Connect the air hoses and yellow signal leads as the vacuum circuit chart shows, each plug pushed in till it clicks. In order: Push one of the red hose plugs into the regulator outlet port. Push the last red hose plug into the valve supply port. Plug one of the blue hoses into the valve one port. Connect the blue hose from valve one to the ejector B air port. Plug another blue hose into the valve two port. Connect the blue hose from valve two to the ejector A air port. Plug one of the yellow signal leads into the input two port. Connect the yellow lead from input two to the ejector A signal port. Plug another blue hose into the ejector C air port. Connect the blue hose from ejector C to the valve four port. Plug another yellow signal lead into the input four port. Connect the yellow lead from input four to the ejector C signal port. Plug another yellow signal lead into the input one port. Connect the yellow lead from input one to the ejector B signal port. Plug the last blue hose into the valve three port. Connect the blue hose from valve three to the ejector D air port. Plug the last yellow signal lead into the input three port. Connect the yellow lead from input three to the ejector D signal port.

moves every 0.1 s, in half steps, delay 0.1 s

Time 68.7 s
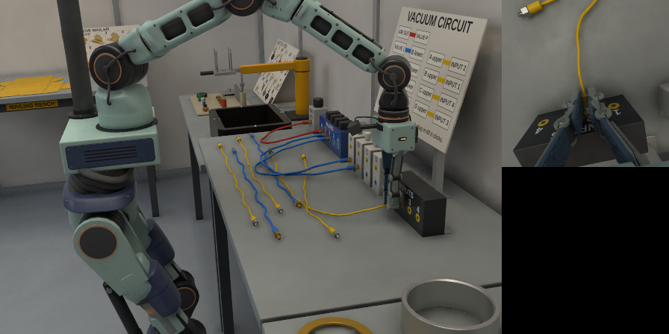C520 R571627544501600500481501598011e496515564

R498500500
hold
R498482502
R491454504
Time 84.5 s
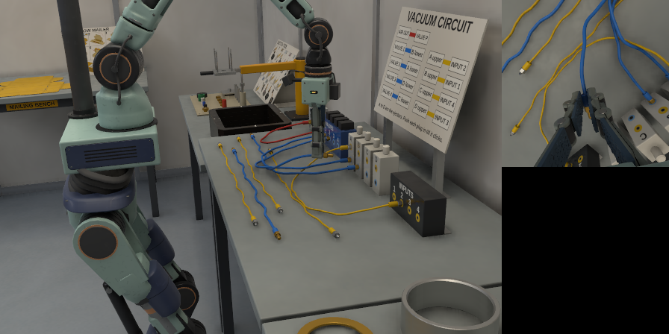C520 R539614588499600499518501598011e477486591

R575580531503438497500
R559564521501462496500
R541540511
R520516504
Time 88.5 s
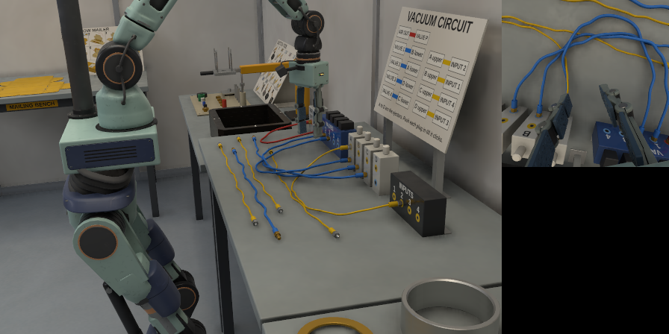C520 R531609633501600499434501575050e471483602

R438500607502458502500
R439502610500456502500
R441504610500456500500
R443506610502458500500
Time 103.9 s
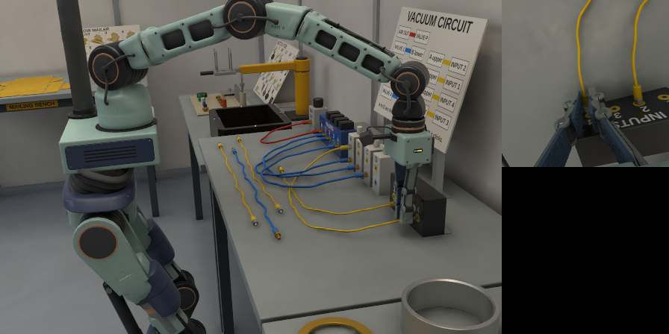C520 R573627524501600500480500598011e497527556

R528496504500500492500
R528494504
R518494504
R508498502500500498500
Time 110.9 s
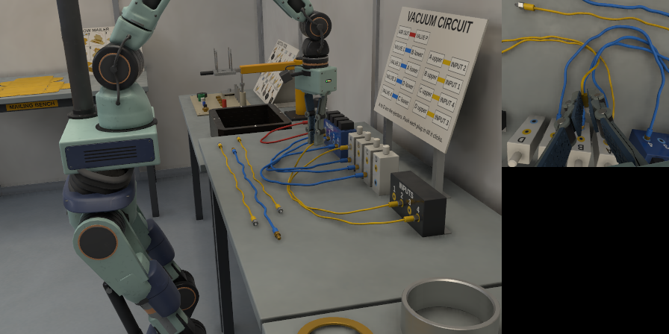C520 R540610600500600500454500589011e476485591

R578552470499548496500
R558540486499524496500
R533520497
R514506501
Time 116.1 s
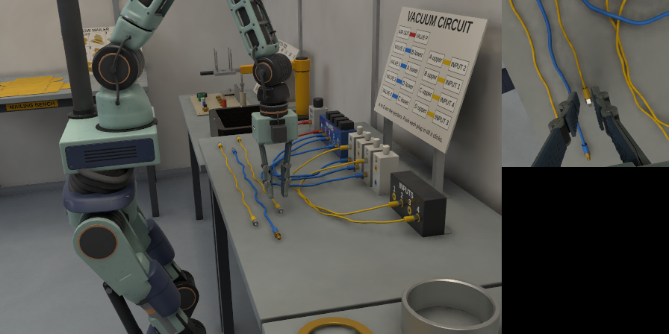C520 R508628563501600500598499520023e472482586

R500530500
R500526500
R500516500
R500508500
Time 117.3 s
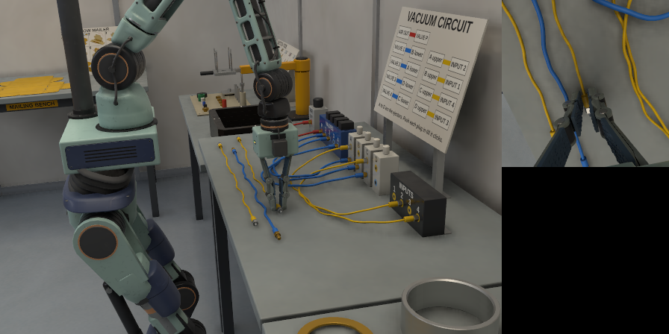C520 R508635563501600500598499521011e476486584

hold
hold
R500484500500496500500
R502456498500490500500
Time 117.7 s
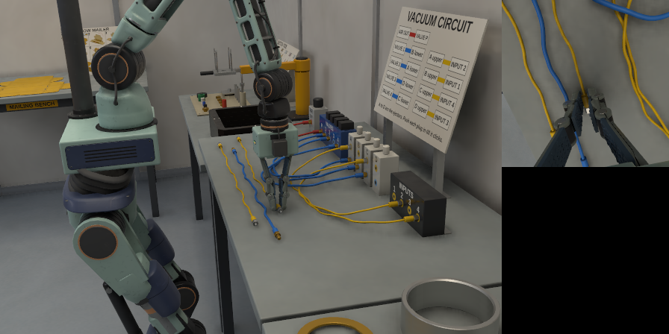C520 R508634563501600500598499522011e475485584

R506428493500474500500
R513410488500452500500
R533408481500436502500
R555420475500432502500
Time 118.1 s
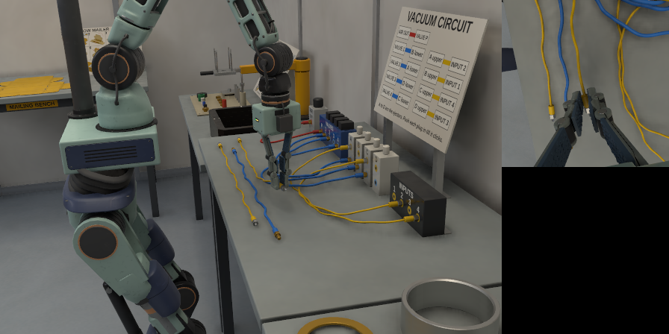C520 R512616561502600500586499552011e463476585

R578444472500430502500
R592472471500430500500
R604498474500430500500
R605518478500430500500
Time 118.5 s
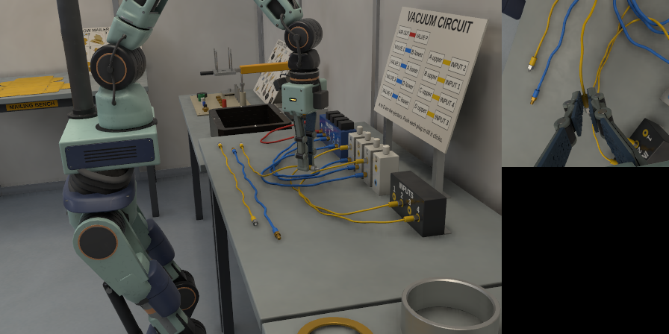C520 R531608555500600500548500588011e469481580

R600534483498430498500
R595546486499432496500
R588556489500438498500
R586568492500444498500
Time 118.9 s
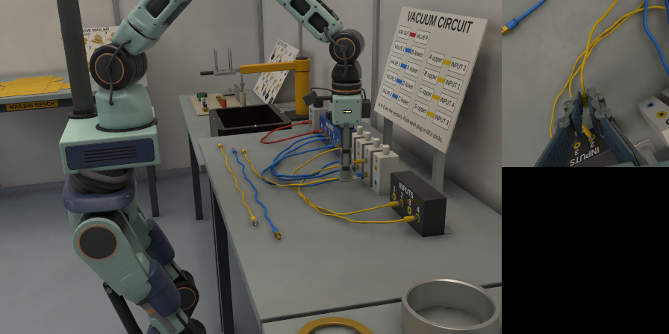C520 R552617552500600500499500600011e484495572

R572564499501460496500
R553544503499480496500
R530522504
hold
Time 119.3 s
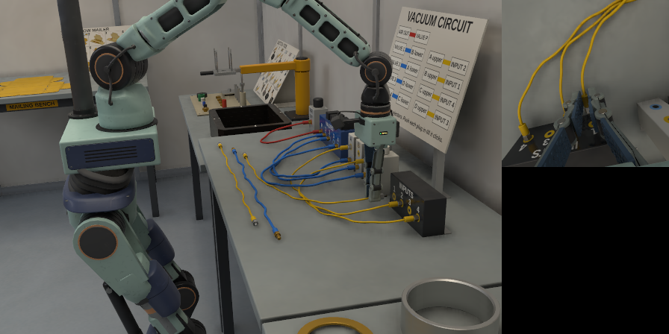C520 R563627552501600500480500598011e492507570

R502502500
hold
hold
R508500502
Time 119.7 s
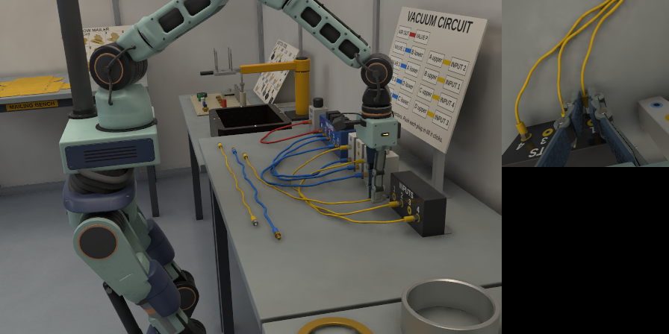C520 R564627552501600499480501598011e493508570

R516500503
R518500504
R516500501
R516500501500500498500
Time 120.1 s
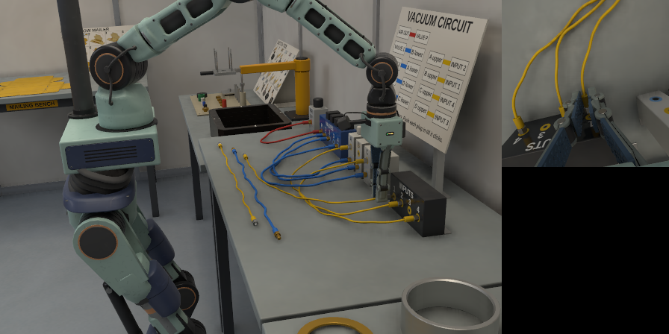C520 R567627553501600499481501598011e494510570

R520498502501500496500
R524496503502500492500
R528494504
R528494504500500492500
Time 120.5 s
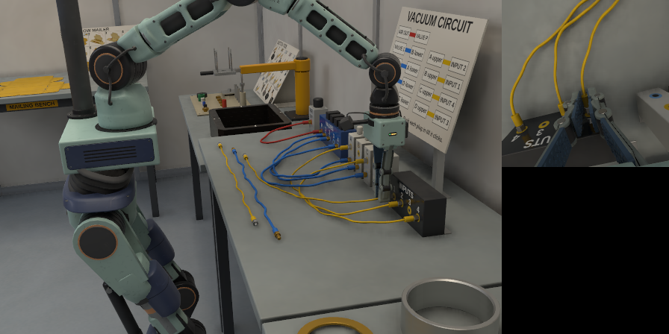C520 R568627553502600500480500598011e495511570

hold
R510498502499500496500
R500500500500500502500
R498500500
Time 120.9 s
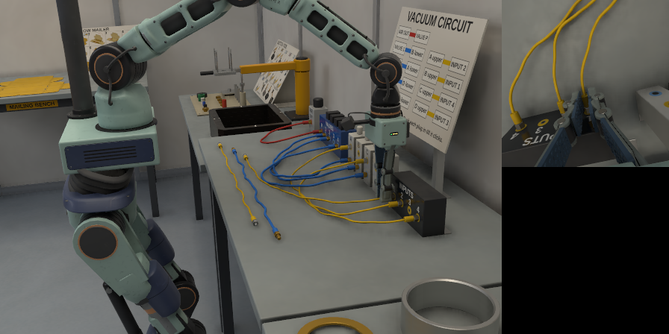C520 R569627553501600500481500598011e495512570

hold
R498500500
hold
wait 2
R498500500500500502512
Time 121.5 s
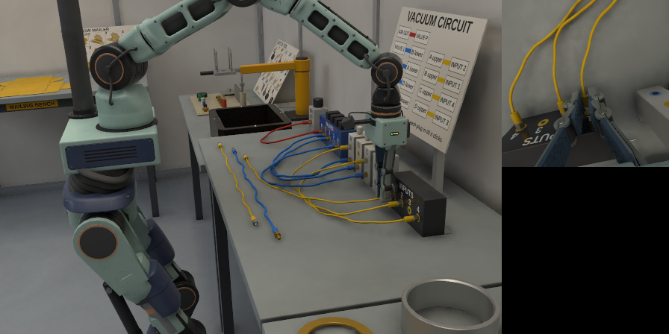C520 R569627553501600500481500598011e495512570

hold
hold
hold
R496484501
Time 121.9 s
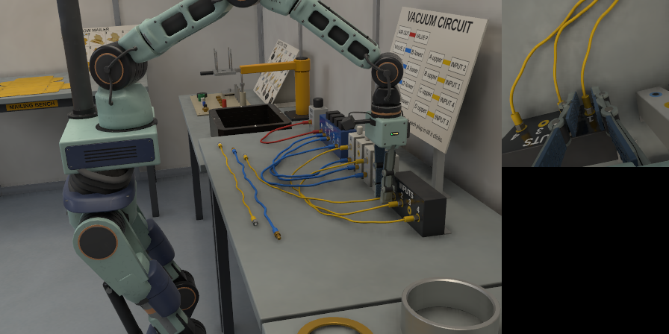C520 R569627553500600500481500598023e495512571

R489454504
R469432520500494500500
R441430546500484500500
R421442571500470500500
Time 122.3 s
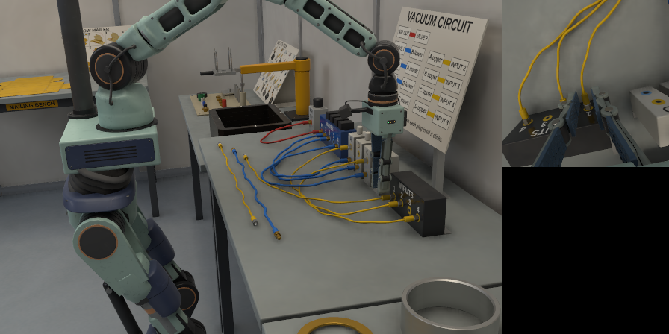C520 R564617556501600500477500597023e488499573

R415460588500460500500
R416478594500454502527
R417486600500452502500
R419490601500454502500
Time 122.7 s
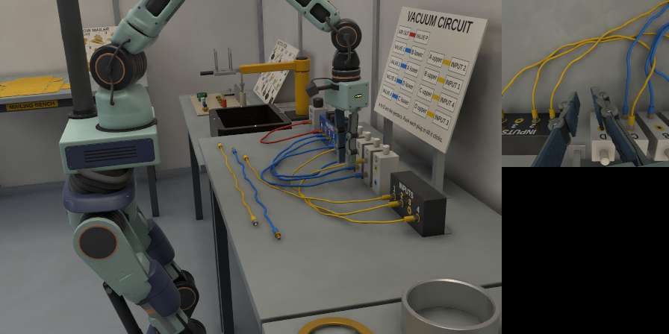C520 R548610572502600499453501588023e477487579

R420494603502454502500
R422498604502452502500
R424502602500454502500
R426504603500454502500
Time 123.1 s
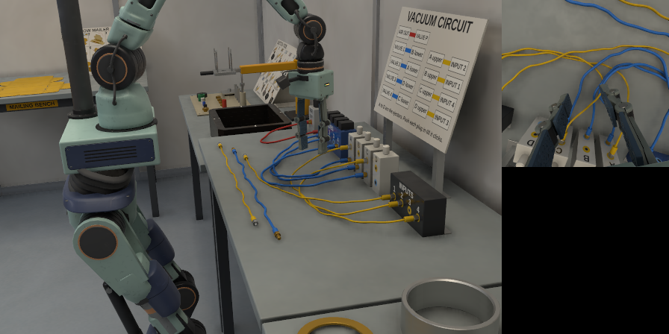C520 R530609595502600500425502566050e466478586

R426504605502454502500
R426506605502454502500
R428508603502454502500
R427510607502454502500
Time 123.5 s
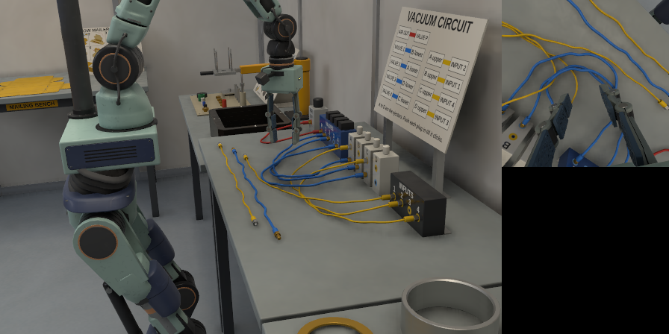C520 R511610620502600500405502532050e458474595

R431510608502454500500
R431514608500454500500
R430520605500454502500
R441524590502464502500
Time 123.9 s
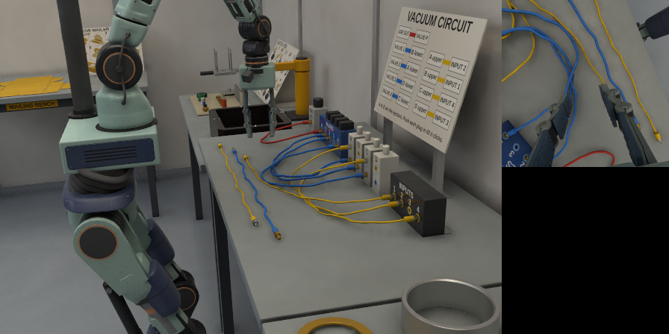C520 R495613644502600499400502497050e458475605

R456526568502478500500
R474522543502490500500
hold
R500502502
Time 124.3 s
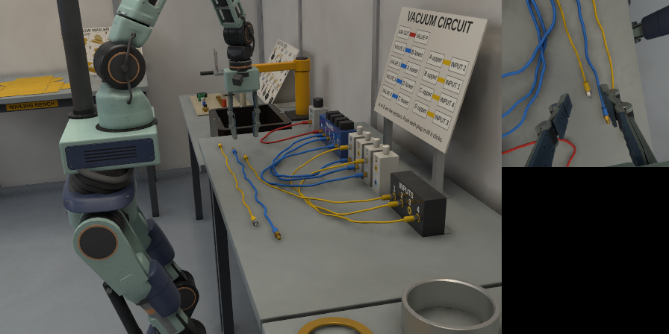C520 R487617657501600500402501483050e459477611

hold
hold
R502512498500500500473
R505526497
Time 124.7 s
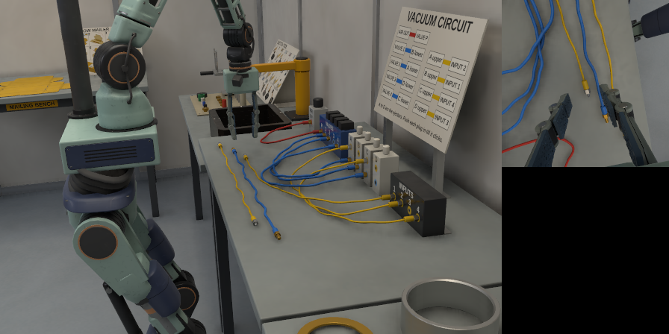C520 R487618657501600500402501483050e460477611

R505540497500498500500
R503546497
R503542497
R502534498
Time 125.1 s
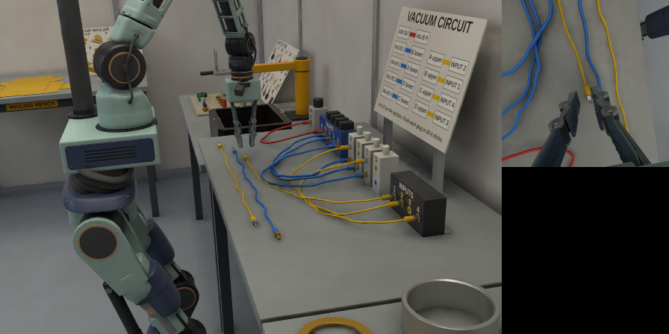C520 R488627656501600500402501482023e466483616

R500530500
R498530500
R500526500
R500518500
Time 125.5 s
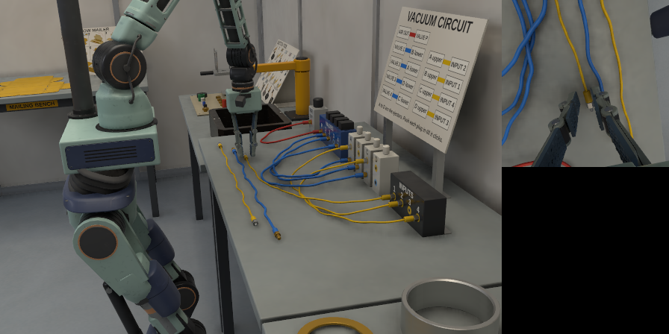C520 R488633656501600500402501482023e468486619

hold
hold
R500502498500500500478
hold
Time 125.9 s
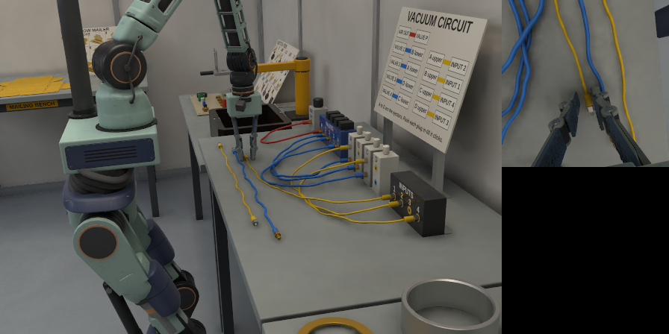C520 R488635656501600500402501482023e469487621

hold
hold
hold
hold
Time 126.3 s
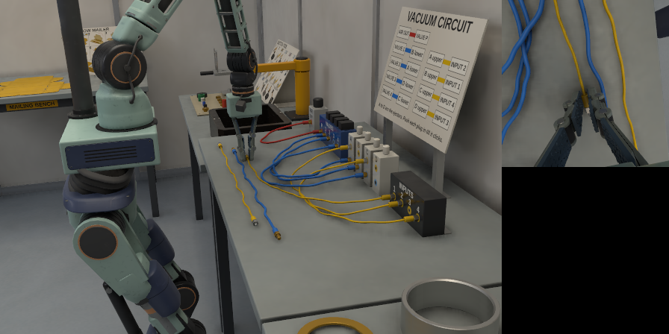C520 R488635656501600500402501482011e469487621

R500494500
R501466496500506500500
R505434489500514500500
R517408469500536500500
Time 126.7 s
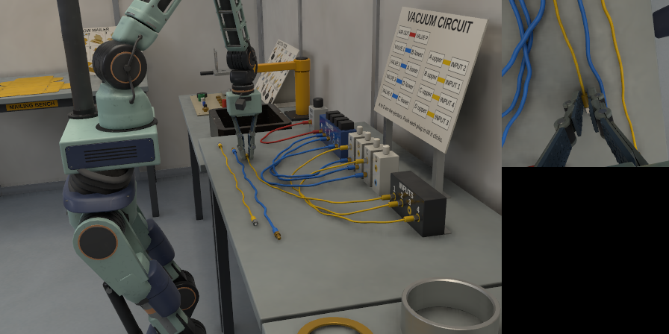C520 R488630655501600500401501485010e465482616

R534404446500558500500
R555418428500568502500
R574436416500572502500
R591460413500572502500
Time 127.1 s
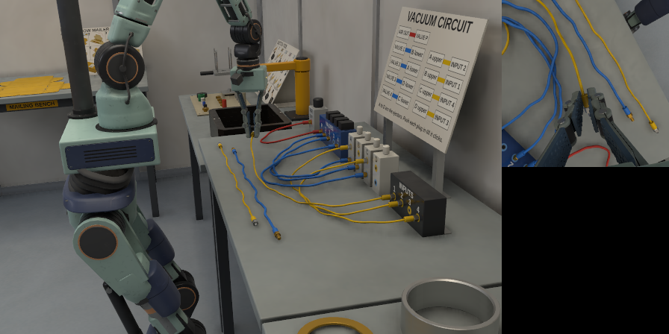C520 R495613645502600501402502521010e457474605

R598480415500572500500
R606496419498572500500
R607508423498570500500
R610520428498570500500
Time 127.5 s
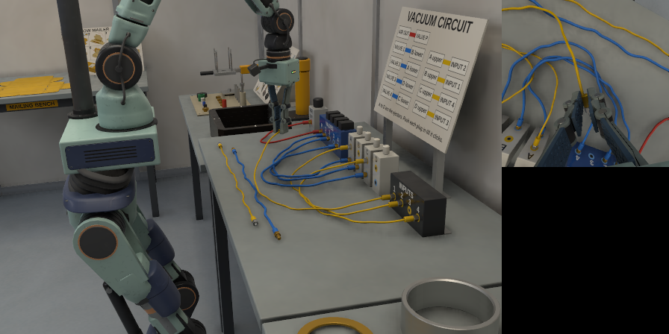C520 R519607625500600500432500573010e464477598

R611530434498568498500
R611544442498560498500
R604552455500548498500
R582542473499528496500
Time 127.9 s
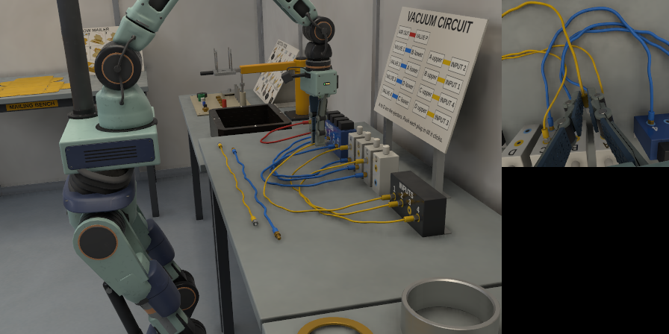C520 R540613613499600500469500595010e476486598

R551526493499508496500
R524510503
hold
R500500500
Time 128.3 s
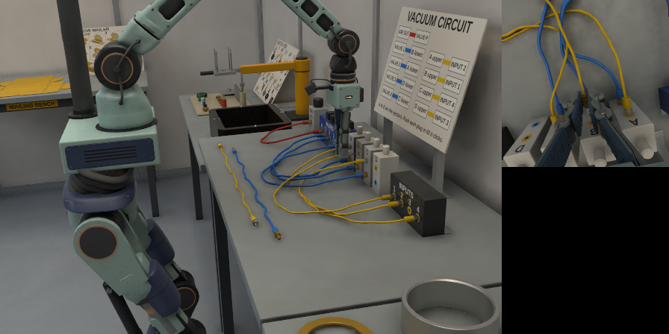C520 R553620609500600500481500598010e485495598

hold
R502500500
R507500504
R513500505
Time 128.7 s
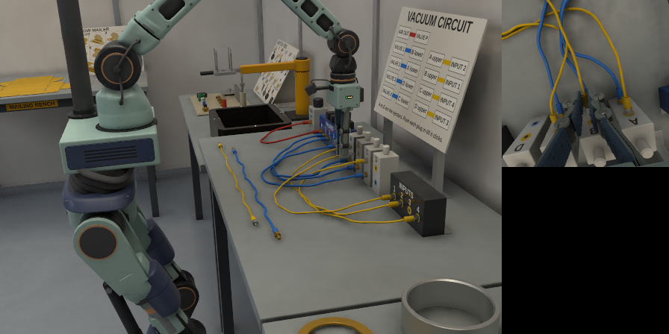C520 R553620609501600500481500598010e485495598

R516500503
R516500503500500498500
R516498503
R520496504501500496500
